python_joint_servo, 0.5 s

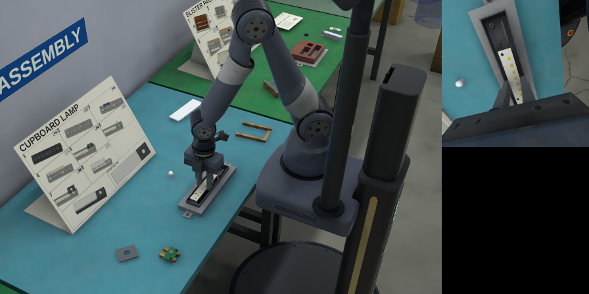R joints -34 35 117 1 28 124, 321 178 48, 0 1 -100, -100 1 0, 23. Torso joints 513. Base. Camera -289 1272 1204, 35 -69 -63, -89 -45 0
arm.servo_j([-0.592, 0.614, 2.044, 0.014, 0.483, 2.158])
arm.gripper.move(0.023)
torso.move(0.513)
base.move(0.000, 0.000, 0.000)

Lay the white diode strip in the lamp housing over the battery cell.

arm.servo_j([-0.591, 0.632, 2.046, 0.014, 0.463, 2.150])
arm.gripper.move(0.020)
